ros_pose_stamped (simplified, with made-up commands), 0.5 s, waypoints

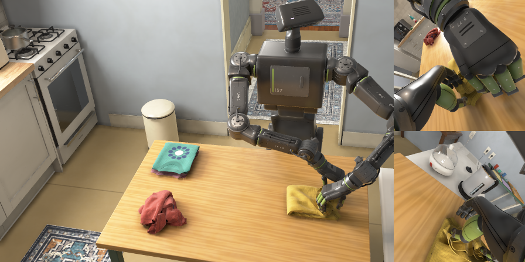R 382 224 50, 0 4 -100, 0 100 4, 36, tips 15 21 124, 21 72 125, 4 72 125, -12 73 122, -28 75 110. L 488 220 54, -1 2 -100, -1 100 2, 36, tips 15 -22 124, 21 -72 125, 4 -72 125, -13 -73 122, -28 -74 109. Base. Camera 1864 208 1352, -77 -28 -56, -29 95 -9
right_pose: {position: {x: 0.3816, y: 0.2240, z: 0.0496}, orientation: {x: -0.002, y: 1.000, z: 0.018, w: 0.002}}
right_gripper: {position: 0.0356}
right_thumb: {thumb_x: 0.0151, thumb_y: 0.0213, thumb_z: 0.1241}
right_index: {index_x: 0.0207, index_y: 0.0718, index_z: 0.1251}
right_middle: {middle_x: 0.0039, middle_y: 0.0719, middle_z: 0.1250}
right_ring: {ring_x: -0.0124, ring_y: 0.0727, ring_z: 0.1216}
right_little: {little_x: -0.0276, little_y: 0.0745, little_z: 0.1096}
left_pose: {position: {x: 0.4885, y: 0.2198, z: 0.0545}, orientation: {x: 0.006, y: -1.000, z: -0.010, w: 0.004}}
left_gripper: {position: 0.0355}
left_thumb: {thumb_x: 0.0153, thumb_y: -0.0218, thumb_z: 0.1241}
left_index: {index_x: 0.0209, index_y: -0.0723, index_z: 0.1253}
left_middle: {middle_x: 0.0040, middle_y: -0.0724, middle_z: 0.1254}
left_ring: {ring_x: -0.0127, ring_y: -0.0726, ring_z: 0.1216}
left_little: {little_x: -0.0275, little_y: -0.0742, little_z: 0.1090}
base: {forward: 0.0000, left: 0.0000, turn_left: 0.000}

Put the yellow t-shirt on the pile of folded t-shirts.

right_pose: {position: {x: 0.3833, y: 0.2645, z: 0.0418}, orientation: {x: -0.001, y: 0.998, z: 0.068, w: 0.003}}
right_gripper: {position: 0.0352}
right_thumb: {thumb_x: 0.0151, thumb_y: 0.0221, thumb_z: 0.1241}
right_index: {index_x: 0.0207, index_y: 0.0724, index_z: 0.1259}
right_middle: {middle_x: 0.0042, middle_y: 0.0728, middle_z: 0.1246}
right_ring: {ring_x: -0.0123, ring_y: 0.0727, ring_z: 0.1216}
right_little: {little_x: -0.0275, little_y: 0.0746, little_z: 0.1095}
left_pose: {position: {x: 0.4874, y: 0.2650, z: 0.0467}, orientation: {x: 0.006, y: -0.998, z: -0.061, w: 0.006}}
left_gripper: {position: 0.0356}
left_thumb: {thumb_x: 0.0152, thumb_y: -0.0220, thumb_z: 0.1241}
left_index: {index_x: 0.0210, index_y: -0.0723, index_z: 0.1248}
left_middle: {middle_x: 0.0039, middle_y: -0.0727, middle_z: 0.1247}
left_ring: {ring_x: -0.0127, ring_y: -0.0727, ring_z: 0.1215}
left_little: {little_x: -0.0275, little_y: -0.0743, little_z: 0.1090}
base: {forward: 0.0001, left: 0.0000, turn_left: 0.001}
